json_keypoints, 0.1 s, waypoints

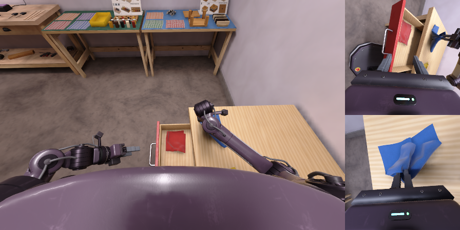R 443 -211 897, 17 -37 -91, -98 -3 -17, 8. L 267 192 929, 29 -60 -74, 16 -73 66, 60. Base. Head 0 58. Camera 121 1 1499, 53 0 -85, 0 -100 0
{"right": {"points": [422.5, -166.5, 1006.2, 457.0, -210.9, 899.2, 429.0, -211.8, 894.3]}, "left": {"points": [231.9, 264.8, 1017.8, 273.4, 163.2, 955.0, 260.7, 221.6, 902.4]}, "base": [0.0, 0.0, 0.000], "head": [0.000, 1.014]}

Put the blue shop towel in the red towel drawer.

{"right": {"points": [422.5, -137.8, 982.6, 454.0, -184.5, 875.9, 429.8, -185.3, 872.0]}, "left": {"points": [232.7, 265.8, 1017.5, 273.6, 163.8, 954.9, 261.0, 222.2, 902.2]}, "base": [0.2, 0.0, 0.001], "head": [0.007, 1.011]}
